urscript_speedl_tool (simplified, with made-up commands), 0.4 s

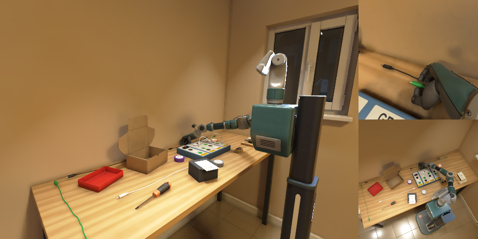R 42 454 1378, -37 84 -40, -73 0 68, 9, tips 17 30 106, 18 64 107, 6 43 74, -10 40 66, -21 39 59. Base. Camera 453, 0 16 99, 100 -2 0

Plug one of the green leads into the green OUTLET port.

speedl(in_tool([-0.004, -0.001, 0.007, 0.00, 0.00, 0.00]), a=5)
rq_move(247)
set_thumb([0.001, -0.005, 0.003])
set_index([0.001, 0.000, 0.004])
set_middle([-0.001, -0.001, 0.003])
set_ring([0.001, -0.001, 0.002])
set_little([0.000, 0.000, 0.004])
set_base([0.000, 0.000, 0.000])
